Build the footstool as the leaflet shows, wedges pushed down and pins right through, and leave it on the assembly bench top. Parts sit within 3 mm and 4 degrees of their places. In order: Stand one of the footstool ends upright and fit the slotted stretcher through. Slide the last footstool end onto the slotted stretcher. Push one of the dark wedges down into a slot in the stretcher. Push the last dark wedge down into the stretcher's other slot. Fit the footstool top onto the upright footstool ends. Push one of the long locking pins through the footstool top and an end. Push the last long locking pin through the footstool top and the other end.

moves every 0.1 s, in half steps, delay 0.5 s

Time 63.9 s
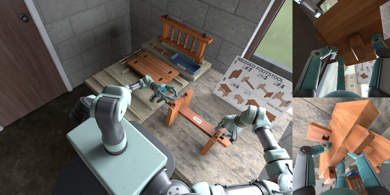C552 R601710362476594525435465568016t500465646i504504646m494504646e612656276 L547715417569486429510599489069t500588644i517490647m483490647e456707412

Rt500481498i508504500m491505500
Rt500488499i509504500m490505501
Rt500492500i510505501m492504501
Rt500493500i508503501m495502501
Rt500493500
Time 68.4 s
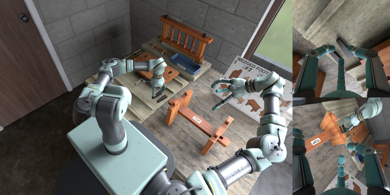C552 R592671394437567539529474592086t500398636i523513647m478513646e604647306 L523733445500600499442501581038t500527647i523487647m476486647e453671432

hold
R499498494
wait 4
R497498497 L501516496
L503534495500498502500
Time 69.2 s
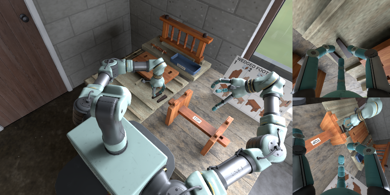C552 R592671394437567539529474592086t500398636i523513647m478513646e604647306 L523733445500600500442500581038t500527647i523487647m476486647e453671432

L505544495
L503544495
L501540496
L499532496
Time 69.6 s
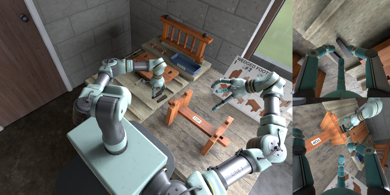C552 R592671394437567539529474592086t500398636i523513647m478513646e604647306 L523734445500600500442500581038t500527647i523487647m476486647e453671432

L499522496
hold
L500502498
hold
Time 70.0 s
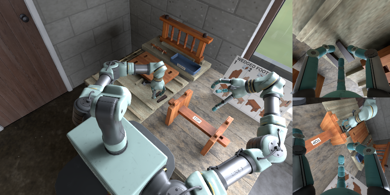C552 R592671394437567539529474592086t500398636i523513647m478513646e604647306 L523741444499600500441500581038t500527647i523487647m476486647e454675431

hold
Lt500495500i496502500m504502500
Lt500494500m504503500
Lt500494500i495502500m504503500
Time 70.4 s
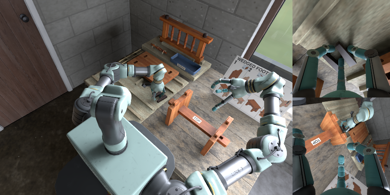C552 R592671394437567539529474592086t500398636i523513647m478513646e604647306 L523744444499600500441500581038t500527647i523487647m477486647e455676430

Lt500494500i495502500m505503500
Lt500494500i496503500
Lt500499500i495503500m502501500
Lt500500499i495504499m500500499
Lt500494498i496503498m505504498
Lt500489496i493505496m510507496
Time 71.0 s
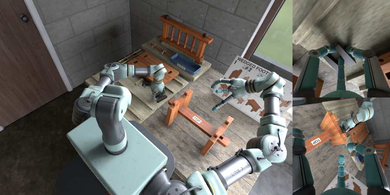C552 R592671394437567539529474592086t500398636i523513647m478513646e604647306 L523744444499600500441500581029t500522647i519488647m480489647e455676430

Lt500485494i489507493m514509493
Li490509494m511509494
Li493509495m507509495
Li498508497m501509497
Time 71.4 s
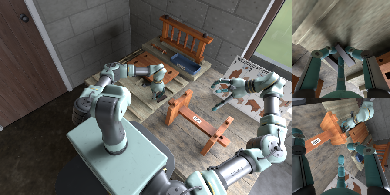C552 R592671394437567539529474592086t500398636i523513647m478513646e604647306 L523744444499600500441500581024t500521647i515490647m482489647e455676430

Li498509498m501510498
hold
Li499509498m501510498
hold
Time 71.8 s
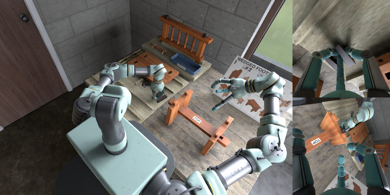C552 R592671394437567539529474592086t500398636i523513647m478513646e604647306 L523744445499600500441500581014t500519647i509491644m491490644e455676430

L499494496i500510497m500510497
L500470498
L499440496500500498500
L505406493501502494500t500485493i501510498m499511498
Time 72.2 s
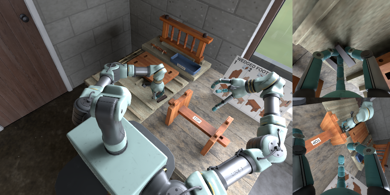C552 R592671394437567539529474592086t500398636i523513647m478513646e604647306 L523744445499600500441499581014t500519647i509491644m490491644e455676430

L511388485500504490500
L522384477500506484500
L528390471500508480500
L533400466499510476500
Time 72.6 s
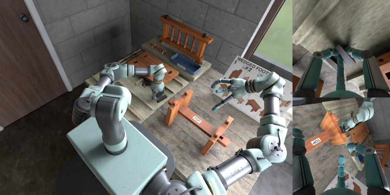C552 R592671394437567539529474592086t500398636i523513647m478513646e604647306 L523742444499600500441500581014t500520647i509492644m490491644e455675431

L537408461499510476500
L540412458500510473500i502509499m499510498
L543414456500510471500
L548416450501510469500
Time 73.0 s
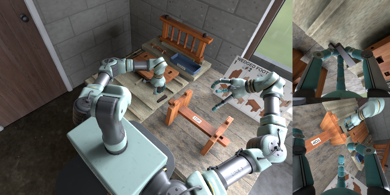C552 R592671394437567539529474592086t500398636i523513647m478513646e604647306 L525727443505600500443503582014t500520647i510492644m490492644e452668433

L553418445501512469500
L557424440501512469500e524506497
L560432438503512469500e532510495
L560440438504510471500e533518493
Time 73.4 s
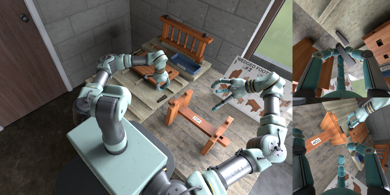C552 R592671394437567539529474592086t500398636i523513647m478513646e604647306 L532713437518598499448510585014t500520647i510492644m490492644e451664433

L560448438504510471500e537518492
L562454437504510471500t500484492
L565460434504510471500
L568466430504510471500
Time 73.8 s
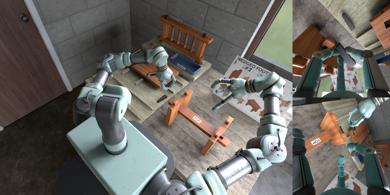C552 R592671394437567539529474592086t500398636i523513647m478513646e604647306 L540700429534594498455518588014t500520647i510492644m490492644e453664433

L573472424504510471500
L578478419505510468500
L582484416505508468500
L580490417506508470500
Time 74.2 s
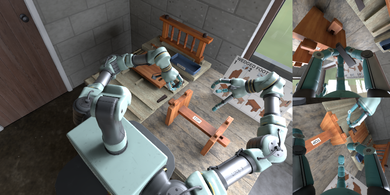C552 R592671394437567539529474592086t500398636i523513647m478513646e604647306 L550693420548588498463522590014t500520647i510492644m490492644e458667432

L573494424506506472500
L552496446504506481500
hold
L509496486
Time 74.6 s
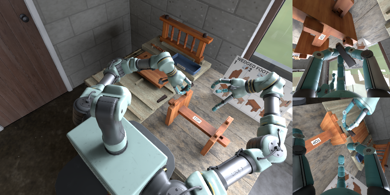C552 R592671394437567539529474592086t500398636i523513647m478513646e604647306 L562689409561579497472525593014t500520647i510492644m490492644e467672429

hold
hold
hold
R486508503498504500500
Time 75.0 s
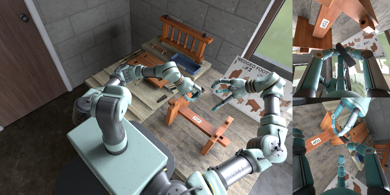C552 R593671394437567539529474592086t500398636i523513647m478513646e604647306 L573688398570571497478526594014t500520647i510492644m490492644e474677425

R474520510494510501500
R462530514492514502500
R459534517492514502500
R463532516
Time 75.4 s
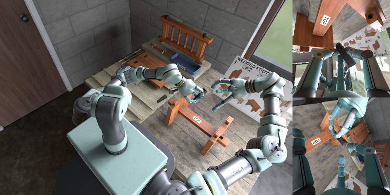C552 R592671394437567539529474592086t500398636i523513647m478513646e604647306 L574688397571570496479526594014t500520647i510492644m490492644e474677425

R467530516498508500500
R470528515
R474524512
R479516509
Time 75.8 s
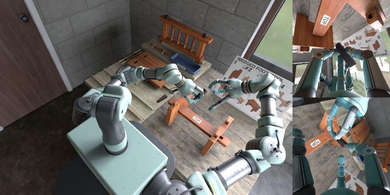C552 R589675396439568540535477591086t500398636i523513647m478513646e605650305 L574688397571570496479526594014t500520647i510492644m490492644e474677425

hold
hold
hold
hold
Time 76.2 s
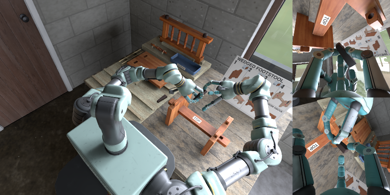C552 R584680399440568542538478590086t500398636i523513647m478513646e604654306 L574688397571570496479526594014t500520647i510492644m490492644e474677425

Ri492495500m508495500
Ri486492495m513492495
Ri484491492m515491492
Ri485492491m515491491
